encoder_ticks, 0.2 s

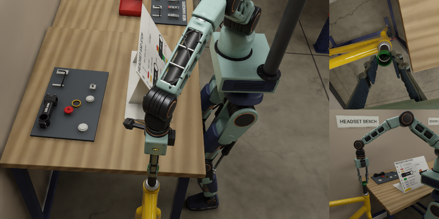R joints -57 45 1 74 -1 60 63, 354 509 197, 0 0 -100, -9 -100 0, 35. Torso joints 436. Base. Camera 427 1128 1167, -9 -65 -75, -100 5 8
1404,2565,2065,2890,2036,2734,2769,35,436,0,0,2048

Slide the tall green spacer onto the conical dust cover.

1404,2570,2064,2893,2035,2727,2770,0,436,0,0,2048
